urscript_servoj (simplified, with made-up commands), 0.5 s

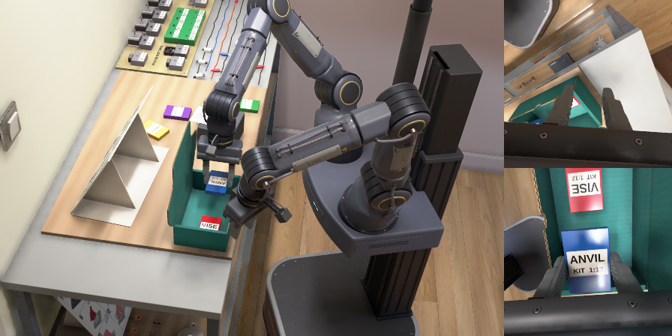R joints -16 43 24 92 -33 58 -15, 453 33 104, 4 12 -99, 94 -35 0, 53. L joints -1 12 -10 97 -8 65 -62, 442 285 184, 9 -18 -98, 83 56 -3, 36. Torso joints 471. Base. Camera 697 1330 1330, -19 -72 -67, -98 20 6
right: servoj([-0.2722, 0.7427, 0.4124, 1.6130, -0.5845, 1.0081, -0.2659])
right: rq_move(132)
left: servoj([-0.0194, 0.2008, -0.1717, 1.6989, -0.1316, 1.1312, -1.0873])
left: rq_move(173)
set_torso([0.471])
set_base([0.000, 0.000, 0.0000])

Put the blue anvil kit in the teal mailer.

right: servoj([-0.2721, 0.8780, 0.3356, 1.6487, -0.6676, 0.8253, -0.2216])
right: rq_move(97)
left: servoj([-0.0189, 0.2002, -0.1717, 1.6993, -0.1306, 1.1317, -1.0884])
set_base([0.000, 0.000, 0.0004])
